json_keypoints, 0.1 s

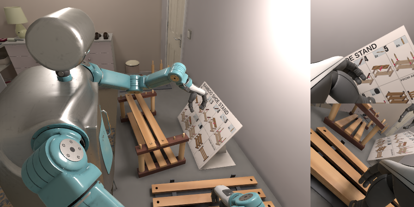R 514 -249 69, 0 0 -100, 15 99 0, 43, tips 15 18 124, 21 76 125, 5 76 125. L 582 137 250, 2 -16 -99, -99 -16 0, 43, tips 15 -18 124, 21 -75 125, 4 -76 126. Base. Camera 197 -527 767, 21 81 -55, 97 -24 0
{"right": {"points": [514.0, -249.0, 188.9, 509.2, -280.6, 68.9, 519.0, -218.0, 68.8], "thumb": [15.4, 17.8, 124.3], "index": [20.9, 76.0, 125.3], "middle": [4.7, 76.3, 125.2]}, "left": {"points": [579.4, 156.2, 368.7, 550.7, 131.6, 250.5, 613.3, 141.6, 250.2], "thumb": [15.2, -17.5, 124.4], "index": [21.1, -75.5, 125.2], "middle": [3.7, -76.4, 125.6]}, "base": [0.0, 0.0, 0.000]}

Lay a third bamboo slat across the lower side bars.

{"right": {"points": [512.5, -248.3, 170.4, 507.5, -280.1, 50.5, 517.3, -217.3, 50.3], "thumb": [15.4, 17.9, 124.3], "index": [20.9, 76.7, 125.2], "middle": [4.7, 76.8, 125.2]}, "left": {"points": [579.4, 156.2, 368.6, 550.7, 131.6, 250.4, 613.2, 141.6, 250.1], "thumb": [15.5, -16.8, 124.4], "index": [21.0, -75.6, 125.2], "middle": [3.8, -76.8, 125.6]}, "base": [-0.1, 0.2, 0.000]}
